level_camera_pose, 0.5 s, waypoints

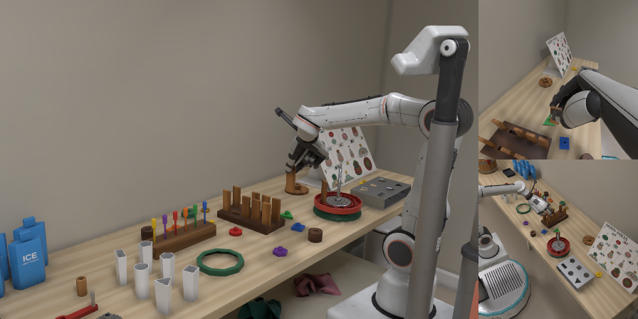R 196 519 1631, -36 87 33, 65 -2 76, 3, tips 21 54 177, 34 78 179, 8 79 178, -14 60 79, -31 60 72. Base. Camera 734, 1 29 96, 100 -2 0
R549630658464587533565498576003t500500500i500500500m500500500r500500500l500500500 B500500500

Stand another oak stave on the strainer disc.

R581639668466587535565495575000t502523492i497488495m499490495l501500500
